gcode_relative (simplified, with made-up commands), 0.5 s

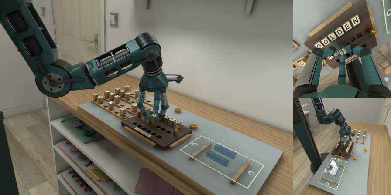R 253 -390 76, -8 -10 -99, -99 14 7, 17, tips 0 -16 152, 14 8 152, -15 9 152. Base. Camera -396 -437 402, 92 11 -37, 14 -99 6

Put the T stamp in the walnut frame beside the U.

G91 G1 X-0.1 Y-0.1 Z-11.3 A0.0 B0.0 C0.0 S3.2
M100 (thumb) 0.0 -8.5 3.6
M100 (index) 9.0 4.5 4.4
M100 (middle) -10.0 7.0 5.5
